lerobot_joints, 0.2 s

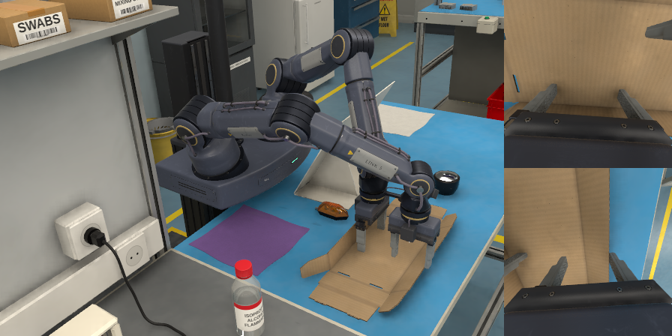R joints -2 76 15 53 -40 61 -63, 623 -80 42, -2 1 -100, 100 4 -2, 74. L joints -26 71 -6 83 -22 37 44, 483 -18 15, 0 0 -100, 3 -100 0, 109. Torso joints 587. Base. Camera 1032 -1103 880, -59 66 -47, 77 63 -8
{"right_j1.pos": -2.1, "right_j2.pos": 76.3, "right_j3.pos": 15.2, "right_j4.pos": 53.0, "right_j5.pos": -39.8, "right_j6.pos": 61.2, "right_j7.pos": -63.3, "right_grip.pos": 68, "left_j1.pos": -26.3, "left_j2.pos": 71.1, "left_j3.pos": -5.9, "left_j4.pos": 83.0, "left_j5.pos": -21.8, "left_j6.pos": 36.6, "left_j7.pos": 44.3, "left_grip.pos": 99, "t1.pos": 587.4, "forward.pos": 0.0, "left.pos": 0.0, "turn_left.pos": 0.0}

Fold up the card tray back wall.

{"right_j1.pos": -2.0, "right_j2.pos": 76.0, "right_j3.pos": 15.4, "right_j4.pos": 54.2, "right_j5.pos": -38.9, "right_j6.pos": 63.2, "right_j7.pos": -63.1, "right_grip.pos": 64, "left_j1.pos": -27.4, "left_j2.pos": 73.8, "left_j3.pos": -7.4, "left_j4.pos": 81.3, "left_j5.pos": -22.2, "left_j6.pos": 36.9, "left_j7.pos": 45.9, "left_grip.pos": 100, "t1.pos": 585.8, "forward.pos": -0.1, "left.pos": 0.0, "turn_left.pos": 0.0}
